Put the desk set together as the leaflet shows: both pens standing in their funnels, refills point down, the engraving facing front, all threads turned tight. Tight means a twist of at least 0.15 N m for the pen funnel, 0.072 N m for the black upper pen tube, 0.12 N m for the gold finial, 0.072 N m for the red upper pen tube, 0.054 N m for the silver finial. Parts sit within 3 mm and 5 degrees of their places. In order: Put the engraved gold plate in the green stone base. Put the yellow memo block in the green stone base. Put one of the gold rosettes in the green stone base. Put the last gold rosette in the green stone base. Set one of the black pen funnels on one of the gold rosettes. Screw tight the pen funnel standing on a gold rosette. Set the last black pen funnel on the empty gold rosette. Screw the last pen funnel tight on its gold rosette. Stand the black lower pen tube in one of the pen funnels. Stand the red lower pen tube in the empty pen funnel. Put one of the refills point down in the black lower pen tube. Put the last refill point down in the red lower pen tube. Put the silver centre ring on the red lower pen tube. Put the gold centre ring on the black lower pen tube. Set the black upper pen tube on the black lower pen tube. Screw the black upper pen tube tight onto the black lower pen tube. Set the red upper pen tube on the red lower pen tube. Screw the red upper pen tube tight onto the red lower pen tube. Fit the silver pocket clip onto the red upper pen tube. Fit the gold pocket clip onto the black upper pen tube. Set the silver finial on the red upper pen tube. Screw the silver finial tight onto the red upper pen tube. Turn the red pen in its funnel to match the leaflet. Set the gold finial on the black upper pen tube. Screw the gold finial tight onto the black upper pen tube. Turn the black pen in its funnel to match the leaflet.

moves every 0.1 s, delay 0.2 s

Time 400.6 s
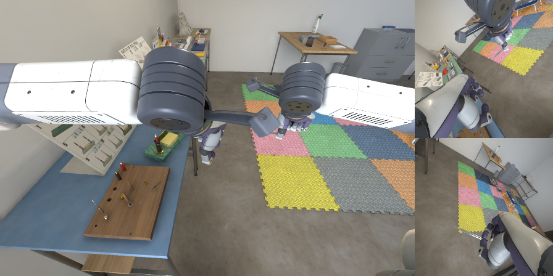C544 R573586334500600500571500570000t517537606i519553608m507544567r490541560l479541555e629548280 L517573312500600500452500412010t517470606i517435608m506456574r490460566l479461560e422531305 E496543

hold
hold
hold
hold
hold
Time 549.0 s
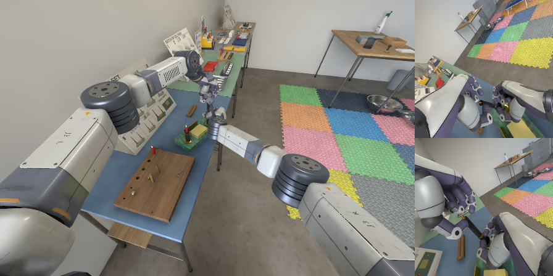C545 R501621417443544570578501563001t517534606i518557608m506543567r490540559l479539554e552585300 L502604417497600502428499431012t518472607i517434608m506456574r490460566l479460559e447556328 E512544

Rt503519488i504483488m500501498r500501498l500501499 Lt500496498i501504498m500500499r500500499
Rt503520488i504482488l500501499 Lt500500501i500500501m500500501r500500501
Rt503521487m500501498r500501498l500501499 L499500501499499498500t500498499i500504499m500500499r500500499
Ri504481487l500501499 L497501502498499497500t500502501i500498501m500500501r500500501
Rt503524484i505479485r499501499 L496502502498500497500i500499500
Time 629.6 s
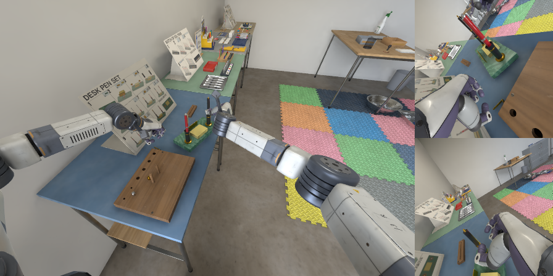C545 R506611412443544570578500563016t517525607i517569608m506543574r490540566l479539560e567586300 L441636381487599510434499425006t518469606i518438608m506457575r490460567l479461560e382572295 E512544

L496506499504502504500
L498503500502501502500
hold
hold
hold
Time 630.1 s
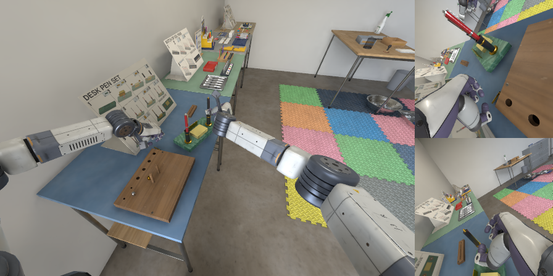C545 R506611412443544570578500563016t517525607i517569608m506543574r490540566l479539560e567586300 L439638381481597518431500428006t518469606i518438608m506457575r490460567l479461560e381572294 E512544

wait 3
L501504499500501500500
L501508499
L501511498500502500500
L501511498
L500509499
L500508500
L500506501
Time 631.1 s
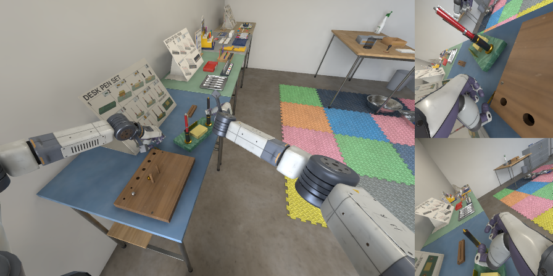C545 R506611411443544570578500563016t517525607i517569608m506543574r490540566l479539560e567586300 L440642380482597518429500429006t518469606i518438608m506457575r490460567l479461560e381574294 E512544

L500505500
L500503500
hold
hold
hold
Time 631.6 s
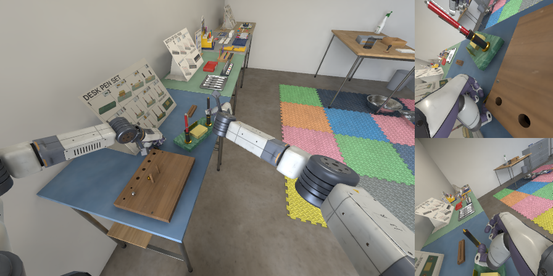C545 R506611412443544570578500563016t517525607i517569608m506543574r490540566l479539560e567586300 L440645380482597518429500429006t518469606i518438608m506457575r490460567l479461560e382575294 E512544

Li500499500
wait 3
Li499500501
hold
hold
Lt500495500i501505500
hold
Li501505500
Li500505500
L500501500t500499500i500504500
Lt500504500i500505500
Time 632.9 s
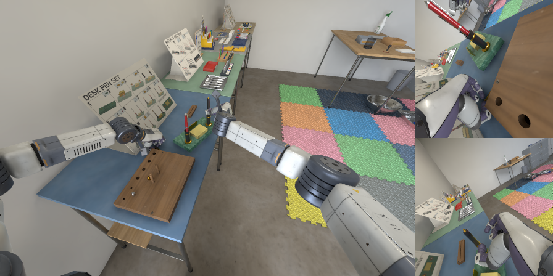C545 R506611412443544570578500563016t517525607i517569608m506543574r490540566l479539560e567586300 L440645380482597518429500429000t518464606i519443608m506457575r490460567l479461560e381575294 E512544

Lt500502500i500501500r500500499
Lt500498499i500502499m500500498r500500498l500500498
R500500500 Lm500500497r500500497l501500497
Li500502499m500500497r500500497
Lt500498499m500500497r500500497l501500497
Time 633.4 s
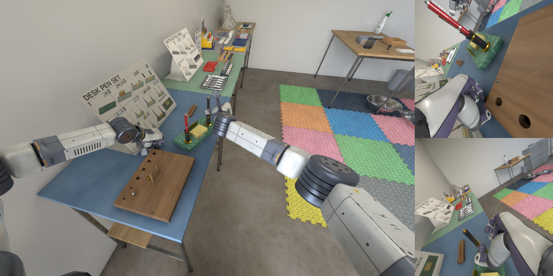C545 R506611412443544570578500563016t517525607i517569608m506543574r490540566l479539560e567586300 L440645380482597518429500429000t518464606i519447607m506457574r490460565l479461559e382575294 E512544

Lt500499500i500501500m500500497r500500497
Lm500500497
Lr500499498l500499499
Li500501500
hold
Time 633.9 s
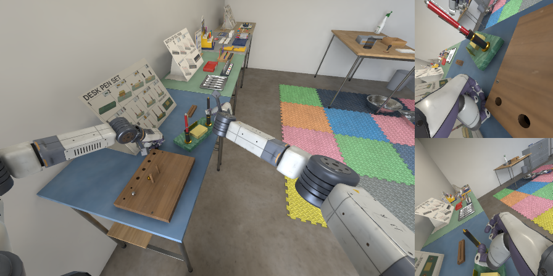C545 R506611411443544570578500563016t517525607i517569608m506543574r490540566l479539560e567586300 L440645380482597518429500429000t518462606i519448607m507457568r491459561l479460555e382575294 E512544

hold
L499500502501495500500i500502500
L498499505501489500500
L498499507500486500500t500498500
L497500507500485500500m500499500
L498500507500485500500
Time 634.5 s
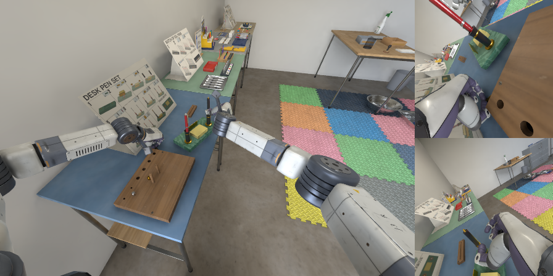C545 R506611411443544570578500563016t517525607i517569608m506543574r490540566l479539560e567586300 L439645381480597517437500422000t518463606i519449607m507457568r491459560l479460555e382576294 E512544

L498500506500485500500t500498499i500502499
L497500506500485500500
L497500507500485500500
L498500507500485500500
L498500506500486500500
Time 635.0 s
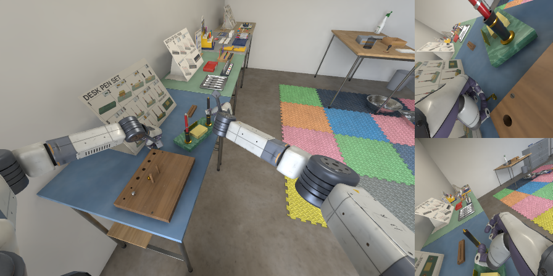C545 R506611411443544570578500563016t517525607i517569608m506543574r490540566l479539560e567586300 L437645385476597509464500407000t517462606i519449607m507456568r491459560l479460555e386579298 E512544

L497500506500486500500
L498500506500487500500
L499500504500492501500
hold
hold
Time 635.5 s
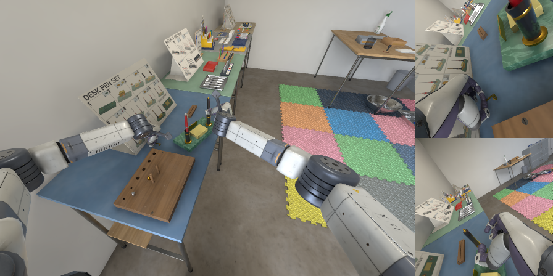C545 R506611411443544570578500563016t517525607i517569608m506543574r490540566l479539560e567586300 L436645388475597504486500401000t517462606i519449607m507456568r491459560l479460555e390581300 E512544

hold
Lt500499500i500501500
Lt500501500i500501500
Lt500502500i500498500
Lt500505500i499495500
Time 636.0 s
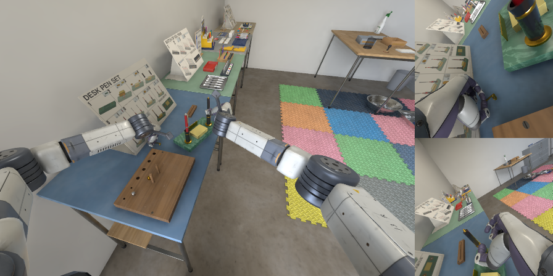C545 R506611411443544570578500563016t517525607i517569608m506543574r490540566l479539560e567586300 L436645388474597504487500401000t517462606i519449608m507456568r491459560l479460555e390582301 E512544

Lt500510501i498487500m500500502r500500501l500500501
Lt500507500r500500502l500501502
Lt500504500i499492500m500500502r500501504l500501503
Lm500500502r500501504
Li500499500m500500504r499500502l500500502
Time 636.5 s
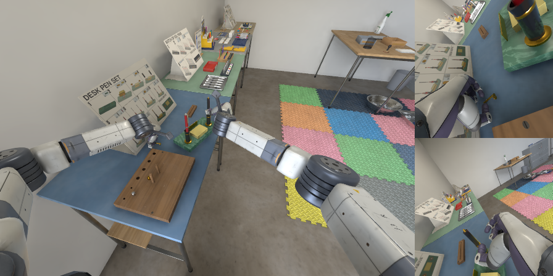C545 R506611411443544570578500563016t517525607i517569608m506543574r490540566l479539560e567586300 L436645388474597504487500401009t517471606i518437608m507456570r491459562l479461557e390582301 E512544

Lr499500502l500500502
hold
Lr500500501
hold
L501495500
L501486499
L503483498500498502500e500493503
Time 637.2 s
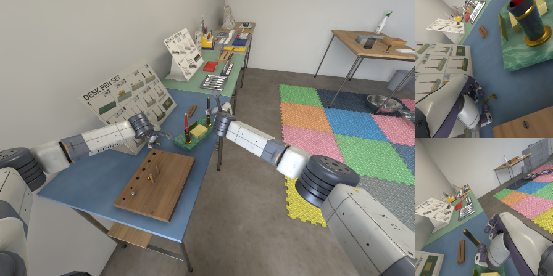C545 R506611411443544570578500563016t517525607i517569608m506543574r490540566l479539560e567586300 L436645388474597504487500401010t517470606i518436608m507456574r490460566l478461559e390581301 E512544

L505488497501495506500e507495509
L508495497501492510500
L510497497500491512500
L511497496500490512500
L511497496500490513500
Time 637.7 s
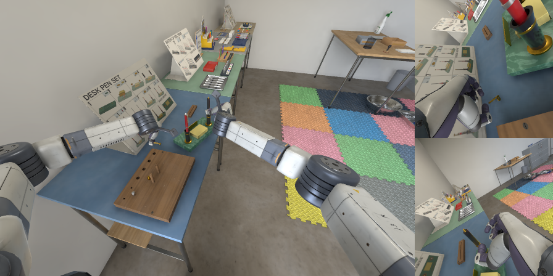C545 R506611411443544570578500563016t517525607i517569608m506543574r490540566l479539560e567586300 L438638386464593502495500400010t517470606i518436608m507456574r490460566l478461559e395580306 E512544

L510498496500491512500
L508498497500493510500
L506498498499494507500
L504499498499496505500
L502500499499498504500
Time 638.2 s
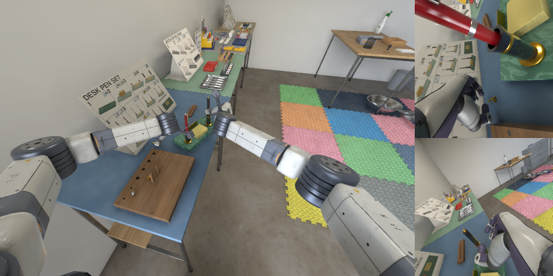C545 R506611411443544570578500563016t517525607i517569608m506543574r490540566l479539560e567586300 L443637384447584495511501401010t517470606i518436608m507456574r490460566l478461559e406582313 E512544

L501500500
hold
hold
hold
hold
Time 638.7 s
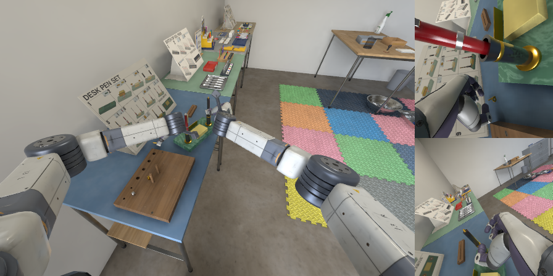C545 R506611411443544570578500563016t517525607i517569608m506543574r490540566l479539560e567586300 L443636384443582492514500401010t517470606i518436608m507456574r490460566l478461559e408583314 E512544

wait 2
L499504500
L499507500
L499509500
L500509501
L500510501
L500510500
L500509500
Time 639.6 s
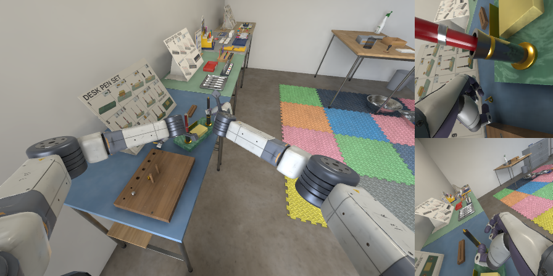C545 R506611411443544570578500563016t517525607i517569608m506543574r490540566l479539560e567586300 L443640384443582492514500401010t517470606i518436608m507456574r490460566l478461559e409585314 E512544

L500507500
hold
hold
Lt500495500i500505500
L500500500
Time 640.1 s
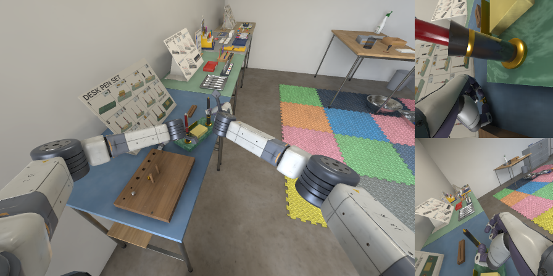C545 R506611411443544570578500563016t517525607i517569608m506543574r490540566l479539560e567586300 L443644384443582492514500401010t517470606i518436608m507456574r490460566l478461559e410586313 E512544

hold
Li501505500
Lt500503500i500501500
Lt501501499i501503498m500500499r500500499l501500499
Lt500499499m500500497r500500497l501500497
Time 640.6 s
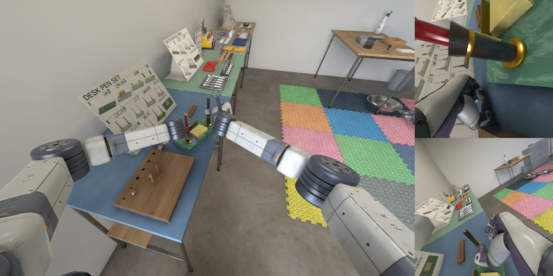C545 R506611411443544570578500563016t517525607i517569608m506543574r490540566l479539560e567586300 L443644384443582492514500401003t517466606i518440609m507456574r490460566l478461559e410586313 E512544

Lt500497499i500504499
Lm500500497r500500497
Lm500500497r500500497l500500498
Lt501497499i501503499m500500497l500500498
L500500500m500500497r500499498l500499498
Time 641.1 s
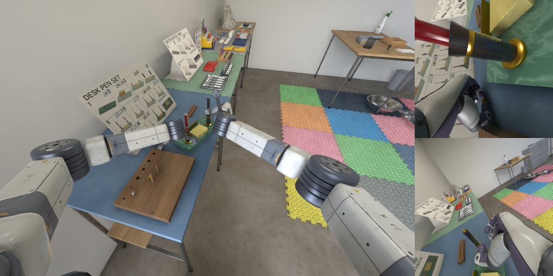C545 R506611411443544570578500563016t517525607i517569608m506543574r490540566l479539560e567586300 L443644384443582492514500401003t517467606i518442608m507456570r490460563l479461557e410586313 E512544

L500494500r500499498
L500488500
L500484500t500497499i500503499m500500499r500499499l500499499
L500484500
L499490500
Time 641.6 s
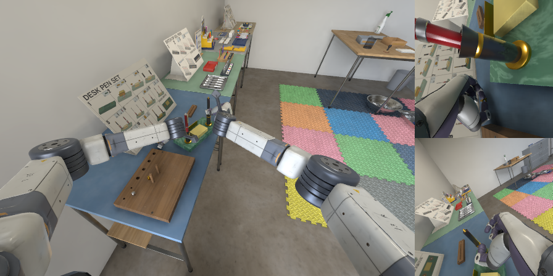C545 R506611411443544570578500563016t517525607i517569608m506543574r490540566l479539560e567586300 L443640384443582492514500401001t518466606i519444607m507456567r490459560l479460554e409584313 E512544

hold
L500500500
hold
hold
Le499491503
Le499482506
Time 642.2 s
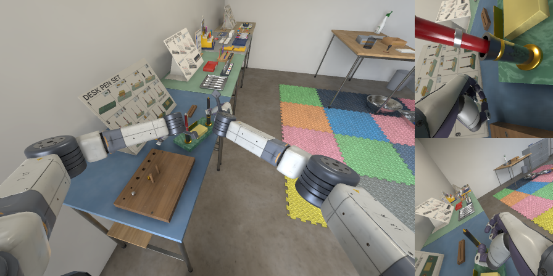C545 R506611411443544570578500563016t517525607i517569608m506543574r490540566l479539560e567586300 L443637384443582492514500401001t517466607i519444608m507456566r490459559l478459554e408583314 E512544

Le500477507
Le501476507
Le502475507
Le504476507
Le506477507
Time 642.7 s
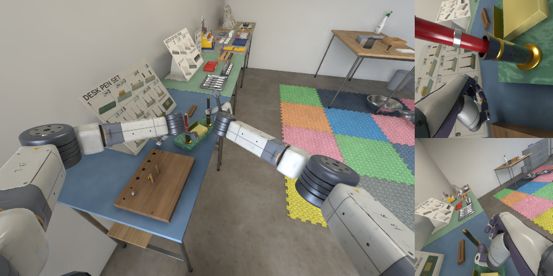C545 R506611412443544570578500563016t517525607i517569608m506543574r490540566l479539560e567586300 L443637384443582492514500401001t517466607i519444608m507456566r490459559l478459554e409572317 E512544

Le506477506
Le509475507
Le509477506
hold
hold
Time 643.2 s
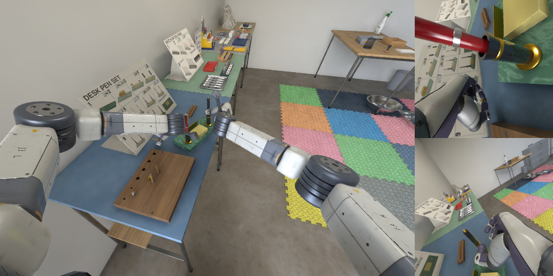C545 R506612411443544570578500563016t517525607i517569608m506543574r490540566l479539560e567586300 L443637384443582492514500401001t517466607i519444608m507456566r490459559l478459554e413559321 E512544

hold
R498501503 L502497502500500497500
R496503505 L505495505500500494500t501496498i501503499r500499499
R494504506 L508492508499499491500t501495498i501504499m500500499l500500499
R493504506 L511490509499499488500
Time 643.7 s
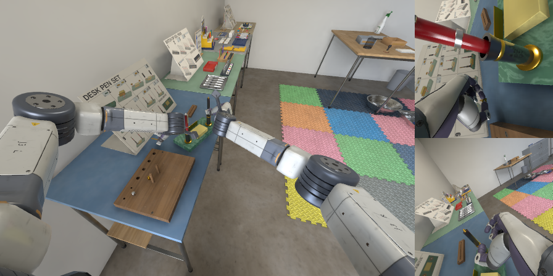C545 R506612412443544570578500563016t517525607i517569608m506543574r490540566l479539560e565585300 L444636385446584492514500401001t517466607i519444608m507456566r490459559l478459554e412558321 E512544

R493505508 L514487512499499485500i500504498m500500498r500500499
R492505509 L515486513499498484500
R493505509 L516485514498498482500
R495504507t500505500i500495500 L516486514498498482500e497495499
R497502504 L516486514499498482500
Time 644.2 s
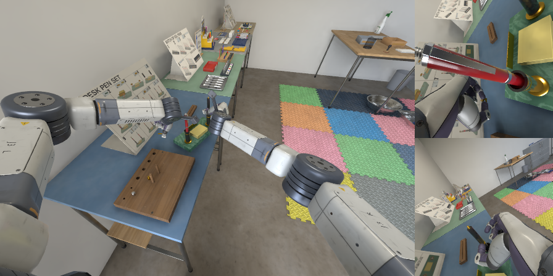C545 R502614416443544570578500563016t517525607i517569608m506543574r490540566l479539560e556585301 L452630390468594489516494401001t517466607i519444608m507456564r490458558l478459553e410557320 E512544

L517485514499498482500
Ri500495500 L516485514498498481500
Rt500501500i500495500 L516486514498498481500
Rt500502500i500495500 L516487514498498482500
Rt501503500i501495500 L517487514498499482500
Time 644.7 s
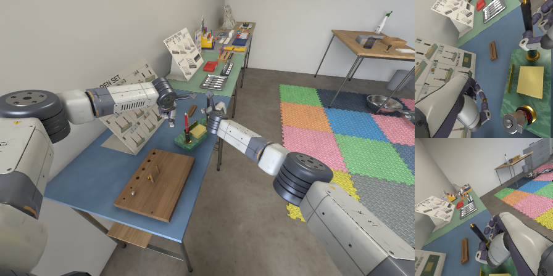C545 R501615418443544570578500563008t517530607i518563608m506543574r490540566l479539560e553584301 L462622398503599485516485402001t517466607i519444608m507456564r490458558l478459553e410557319 E512544

Rt501504500i501495500 L516486515498499482500
Rt500504500i501495500 L516487514497498482500
Rt500499499i500499499 L517487514497498482500
Rt500501498i500498498m500500499r500500499l500500499 L517488514497498482500
Rt500503497i500496497m500500497r500500497l500500497 L517488514497498482500
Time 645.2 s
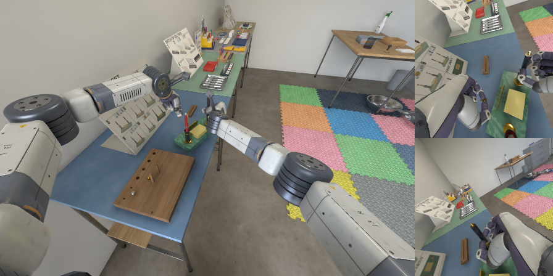C545 R501615418443544570578500563002t518533607i519557609m506543574r490540566l479539560e554584301 L472615406535592481512476404001t517466607i519444608m507456564r490458558l478459553e413561321 E512544

Ri500497498l501500497 L517488514497498482500e514507504
Ri501496499m500500497r500500497 L517488514497498482500e516506504
Rm500500497r500500497l501501497 L517487514497498482500e519507505
Rm500500497 L517488514497498482500e522508506
Ri501496498m500500497r500500497 L516489514497498483500
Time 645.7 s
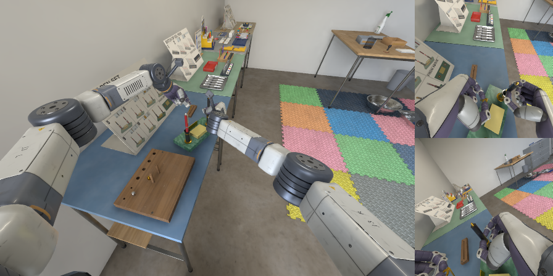C545 R501615418443544570578500563002t517534606i519557608m506543571r490540563l479539557e553584301 L482608413564573478506467406001t517466607i519444608m507456564r490458558l478459553e422565324 E512544

Rt500502499m500500497r500501497l500501498 L514492512497498486500
L512493509498498488500
Rm500501497 L509494507499499491500
L506496505499499494500
Rr500501499l500501499
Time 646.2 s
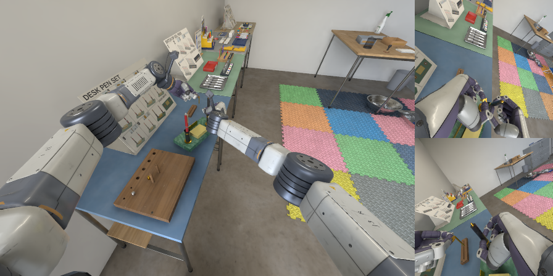C545 R501615418443544570578500563001t518534606i519557608m506544566r490541559l479541553e553584301 L490602419581554478500462408001t517466607i519444608m507456564r490458558l478459553e433567326 E512544

hold
hold
hold
hold
hold
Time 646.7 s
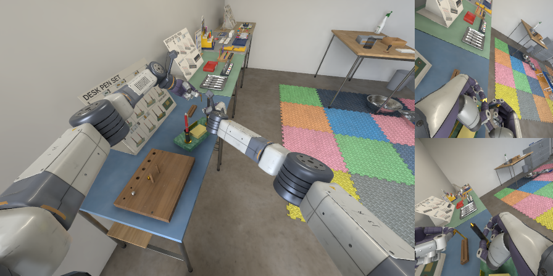C545 R501615418443544570578500563002t518534606i519557608m506544564r490542558l478542552e554584301 L492601420584549478499461408001t517466607i519444608m507456564r490458558l478459553e436567327 E512544

hold
L504498500498500500500
L509497499496500501500
L512496499495500501500
L511496499494500502500e542483502
L512496498495500501500e539484501
L515499495497501501500e509497500
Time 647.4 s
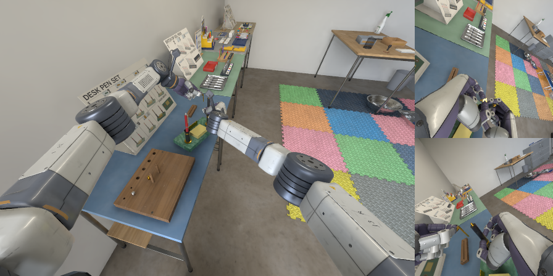C545 R501615418443544570578500563002t518534606i519557608m506544564r490542558l478542552e554584301 L495599420584549475499456410001t517466607i519444608m507456564r490458558l478459553e447562328 E512544

L513500496e485507500
L510501496
L507502495
L503501496
L499502497
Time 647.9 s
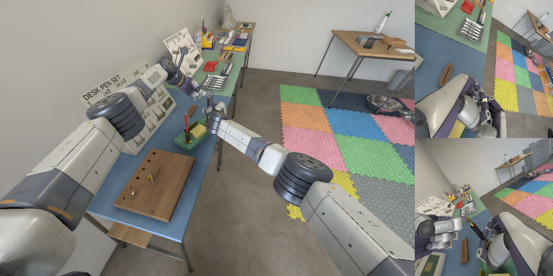C545 R501615418443544570578500563002t518534606i519557608m506544564r490542558l478542552e554584301 L502599418583549473499453412001t517466607i519444608m507456564r490458558l478459553e445564328 E512544

hold
hold
hold
hold
hold
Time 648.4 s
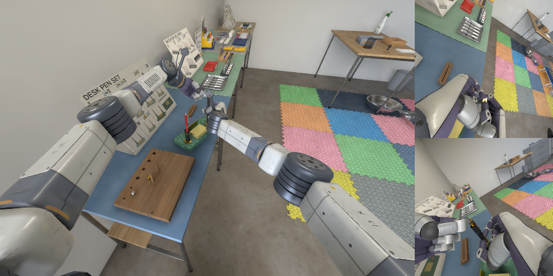C545 R501615418443544570578500563002t518534606i519557608m506544564r490542558l478542552e554584301 L502599417583549473499453412001t517466607i519444608m507456564r490458558l478459553e441565327 E512544

L500500500500500501500
Rt501502499i500495497r500501499 L500501499499500502500
hold
L500502500
L500503500
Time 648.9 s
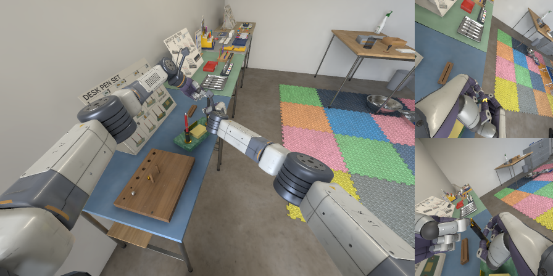C545 R501615418443544570578500563002t518534606i518557608m506544564r490542557l478542552e554584301 L502600416582550472500452412000t517466607i519444608m507456564r490458558l478459553e442564328 E512544

L500503500
L500502500
L500502500
hold
hold
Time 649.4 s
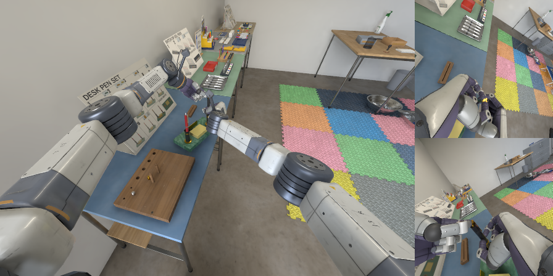C545 R501615418443544570578500563002t518534606i518557608m506544564r490542557l478542552e554584301 L502601416582550472500452412000t517466607i519445608m507456564r490458558l478459553e442565327 E512544

Li500502499
hold
hold
L500498500t500498499i500502499
L500496500i500502500
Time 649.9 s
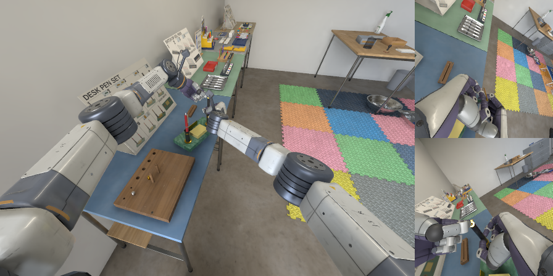C545 R501615418443544570578500563002t518534606i518557608m506544564r490542557l478542552e554584301 L502601416582550472500452412000t518462605i519447606m507456564r490458558l478459553e442565327 E512544

L500495500
L500496500
Li501503499
Lt500497499
hold
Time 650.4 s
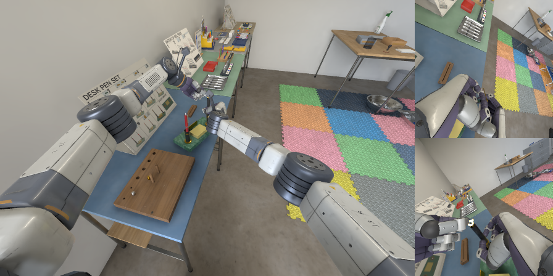C545 R501615418443544570578500563002t518534606i518557608m506544564r490542557l478542552e554584301 L502599416582550472500452412000t518462605i519448607m507456564r490458558l478459553e442564328 E512544

hold
Li500503498
Lt500497499
hold
hold
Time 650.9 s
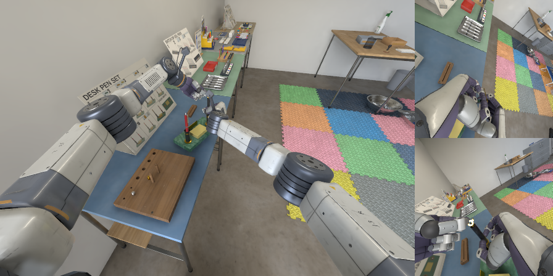C545 R501615418443544570578500563002t518534606i518557608m506544564r490542557l478542552e554584301 L502599416582550472500452412000t518462605i519448607m507456564r490458558l478459553e442564328 E512544

L500492500
L499485500
L494483498501498502500
L488488495502496505500
L481500492504493509500
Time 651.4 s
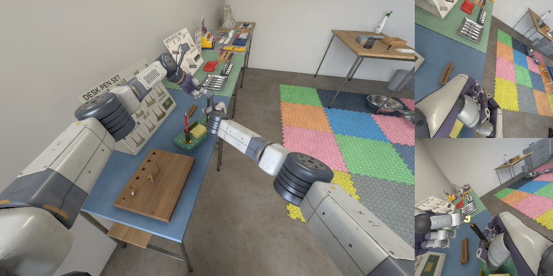C545 R501615418443544570578500563002t518534606i518557608m506544564r490542557l478542552e553584301 L501594416582551473501452412000t517462606i519448607m507456564r490458558l478459553e438562327 E512544

L478513489505490512500
L475521487505489513500
L473522486504489514500
L473523486503489514500
L473523487502489515500
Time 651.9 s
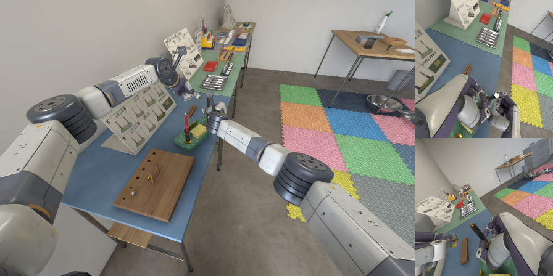C545 R501615418443544570578500563002t518534606i518557608m506544564r490542557l478542552e554584301 L490600412573567490523461411000t517462606i519448607m507456564r490458558l478459553e419561323 E512544

L474523488501489515500
L474524487500488515500
L473524487499488515500e492494496
L474523488499489515500
L474523488498489515500
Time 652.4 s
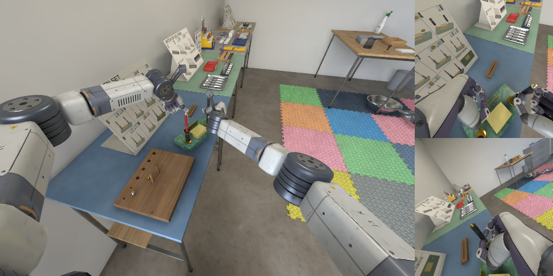C545 R501615418443544570578500563002t518534606i518557608m506544564r490542557l478542552e554584301 L473615404550586506554475419000t517462606i519448607m507456564r490458558l478459553e408558318 E512544

L473525488497489515500
L473525488496489515500
L474525488495488515500
L475524489495488515500
L476523490494489514500e510503504
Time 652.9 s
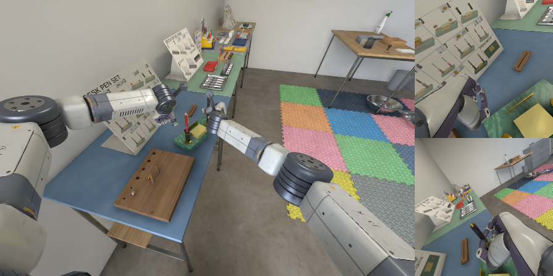C545 R501615418443544570578500563002t518534606i518557608m506544564r490542557l478542552e554584301 L457628398523597509574489434000t517462606i519448607m507456564r490458558l478459553e408559319 E512544

L478521491494491511500e512503506
L482517493495492509500
L487512495496494507500
L491509496497496505500
L496504498
